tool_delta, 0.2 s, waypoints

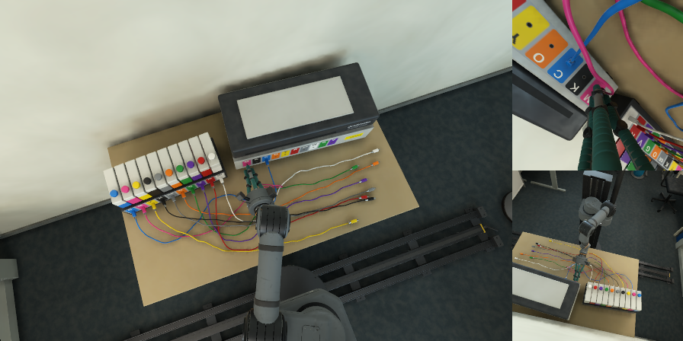R -36 1234 345, -26 43 86, 13 90 -41, 15. Base. Camera 1303, -1 96 27, 100 1 0

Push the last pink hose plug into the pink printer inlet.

R501496506500500500485 B500500500
